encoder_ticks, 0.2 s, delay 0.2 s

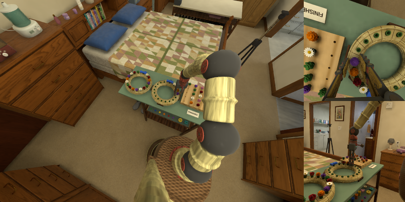R joints -10 27 30 89 0 34 -1, 600 98 861, -1 0 -100, -19 98 0, 36. Torso joints 246. Base. Camera 39 209 1717, 43 12 -89, 26 -97 0
1939,2356,2389,3066,2051,2431,2033,36,246,0,0,2048

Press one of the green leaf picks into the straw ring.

1938,2352,2390,3069,2051,2430,2034,42,246,0,0,2048
